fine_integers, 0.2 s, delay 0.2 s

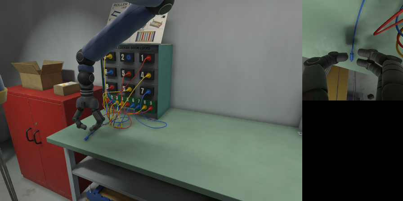R 559 19 43, -10 -3 -99, 30 -95 0, 23, tips 0 -23 159, 15 22 160, -15 22 160. Base. Camera -42 -608 464, 86 40 -31, 42 -91 1
55944,1854,4296,30893,4729,-1657,2254,0,-2322,15852,1517,2177,15981,-1517,2186,16012,0,0,0

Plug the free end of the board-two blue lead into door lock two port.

55484,1728,1325,30877,4869,-1668,1493,0,-1872,15852,1517,1727,15981,-1517,1736,16012,2,-2,-2
